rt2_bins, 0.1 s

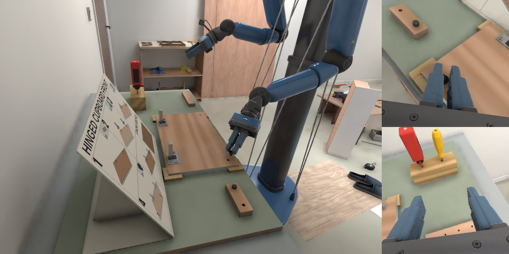R 392 -273 266, 78 -24 -57, -30 -95 0, 64. L 454 287 74, 70 43 -58, 53 -85 1, 12. Base. Camera 821 769 483, -35 -80 -49, -92 38 4

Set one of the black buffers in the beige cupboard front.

0 128 128 128 128 128 128 81 130 130 126 128 128 128 254 128 128 128
